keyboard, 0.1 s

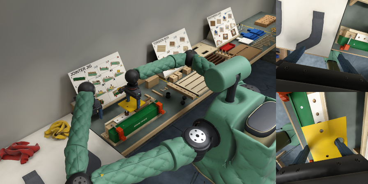R -62 1106 1440, 0 100 0, -69 0 72, 85. L -278 992 1137, 0 100 0, 72 0 70, 110. Base. Camera 1264, -2 58 82, 100 3 0

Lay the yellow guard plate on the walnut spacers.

R> a2 s3 x14
